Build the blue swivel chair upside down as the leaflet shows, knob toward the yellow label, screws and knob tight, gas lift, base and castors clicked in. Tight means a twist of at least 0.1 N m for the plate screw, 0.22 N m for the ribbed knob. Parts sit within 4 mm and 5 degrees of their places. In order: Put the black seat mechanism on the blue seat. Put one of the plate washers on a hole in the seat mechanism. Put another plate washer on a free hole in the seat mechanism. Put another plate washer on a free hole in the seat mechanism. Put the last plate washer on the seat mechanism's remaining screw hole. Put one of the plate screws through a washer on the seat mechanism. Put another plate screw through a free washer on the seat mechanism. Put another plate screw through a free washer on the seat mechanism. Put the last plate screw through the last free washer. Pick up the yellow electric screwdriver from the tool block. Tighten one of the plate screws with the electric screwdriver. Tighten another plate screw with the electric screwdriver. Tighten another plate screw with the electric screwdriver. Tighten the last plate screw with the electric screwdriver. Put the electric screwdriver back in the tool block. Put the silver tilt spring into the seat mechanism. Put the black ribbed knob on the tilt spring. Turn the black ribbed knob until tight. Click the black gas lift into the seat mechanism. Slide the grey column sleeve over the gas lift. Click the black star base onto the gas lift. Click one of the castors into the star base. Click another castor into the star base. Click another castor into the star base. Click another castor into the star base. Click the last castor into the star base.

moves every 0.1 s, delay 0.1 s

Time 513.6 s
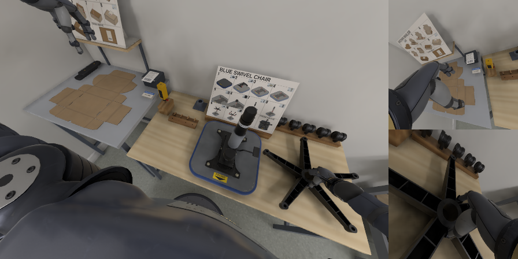C557 R651676288500600500563500578082t515499624i523597627m506594625r490540566l479539560e633579204 L411550365500600500508500400077t515500624i524407626m506407625r490460566l479461559e375547287 E521557

Rt501517501i500496501m500492500r500500499l500500499
Rt502536498i499482503m499484498r500500497l501500497
Rt504551491i499476503m499475496
Ri501484502m499474495r500500497l501501497
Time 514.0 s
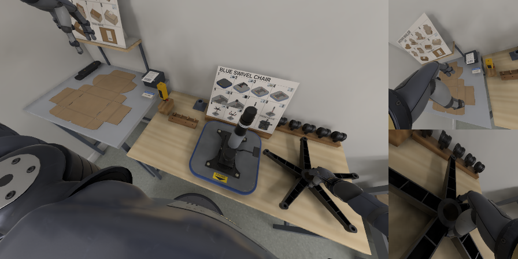C557 R651676288500600500562500578075t515503625i522595627m507593626r490540565l479539559e633579204 L411550365500600500508500400077t515500624i524407626m506407625r490460566l479461559e375547287 E521557

Rt503549489m498472494r500500497l501500497
Rr500500497l500500498
Rr500500497l500500498
R500499501
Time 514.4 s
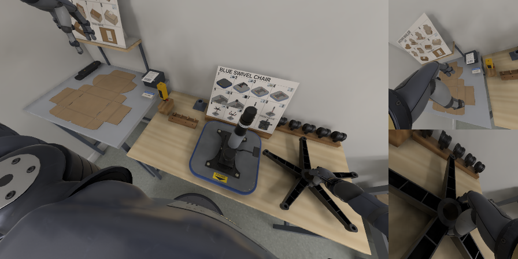C557 R651676288499600500562500578071t515505625i521589628m508592625r490540561l479539555e633579204 L411550365500600500508500400077t515500624i524407626m506407625r490460566l479461559e375547287 E521557

R500497501r500501497l500501498
R500495501
R501491501
R501487500i502491500m497471494r499501499l500501499
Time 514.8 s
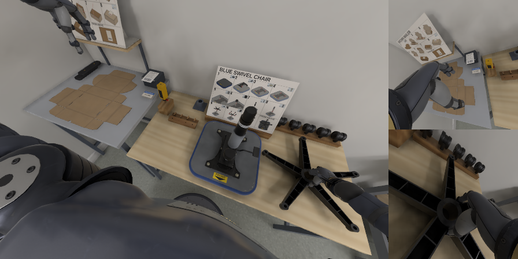C557 R650675288499600500562500578070t515505625i522589629m508593625r490541558l479540552e633578204 L411550365500600500508500400077t515500624i524407626m506407625r490460566l479461559e374547287 E521557

R500483500
R499483500
R500483500r500501499l500501499
R499488500
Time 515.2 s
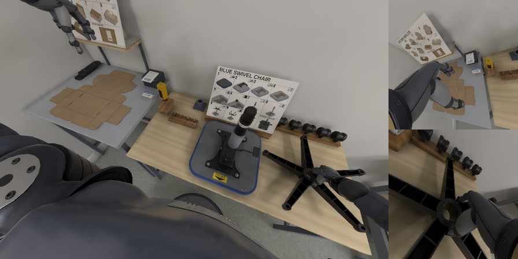C557 R651670288500600500562500578070t514506625i522589628m507593625r490541557l478541552e633575203 L411550365500600500508500400077t515500624i524407626m506407625r490460566l479461559e374547287 E521557

R500492500
hold
hold
hold
hold
